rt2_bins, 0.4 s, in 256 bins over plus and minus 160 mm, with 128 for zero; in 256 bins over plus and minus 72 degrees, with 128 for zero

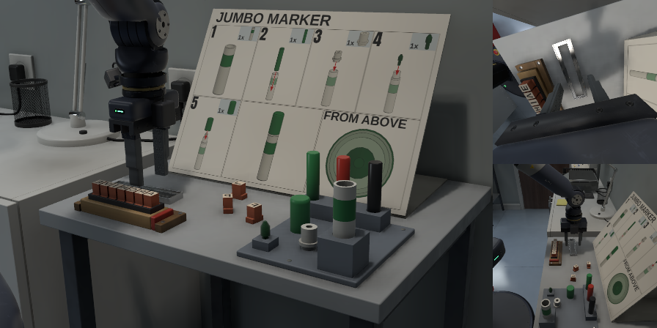R 453 289 38, -1 0 -100, 90 44 -1, 50. Base. Camera 58 -608 345, 51 81 -29, 84 -54 -2

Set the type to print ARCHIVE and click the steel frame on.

0 124 134 116 128 128 129 140 128 128 128
